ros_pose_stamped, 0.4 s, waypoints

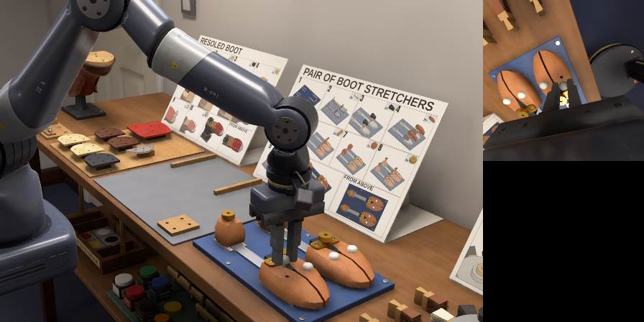R 357 -452 80, 0 0 -100, -98 19 0, 17. Base. Camera -248 -1079 577, 59 72 -36, 78 -63 2
pose: {position: {x: 0.3569, y: -0.4522, z: 0.0803}, orientation: {x: -0.635, y: 0.772, z: 0.002, w: 0.001}}
gripper: {position: 0.0166}
base: {forward: 0.0000, left: 0.0000, turn_left: 0.000}

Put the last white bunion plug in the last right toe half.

pose: {position: {x: 0.3576, y: -0.4607, z: 0.0746}, orientation: {x: -0.635, y: 0.772, z: -0.001, w: -0.001}}
gripper: {position: 0.0002}
